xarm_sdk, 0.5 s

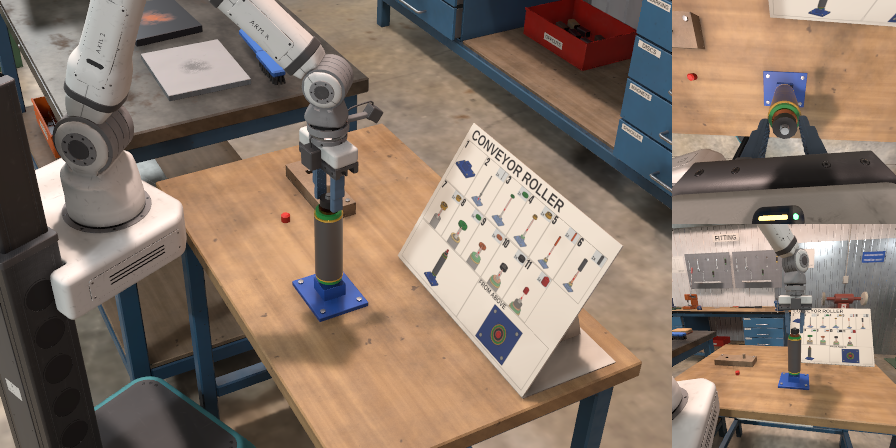R 253 -387 1019, 0 0 -100, -25 -97 0, 39. Camera -757 -1294 1943, 61 54 -59, 66 -75 0
arm.set_servo_cartesian([252.7, -386.9, 1019.4, -179.8, 0.2, -14.4])
arm.set_gripper_position(300)

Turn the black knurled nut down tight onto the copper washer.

arm.set_servo_cartesian([252.7, -387.0, 1019.0, -179.7, -0.3, 48.7])
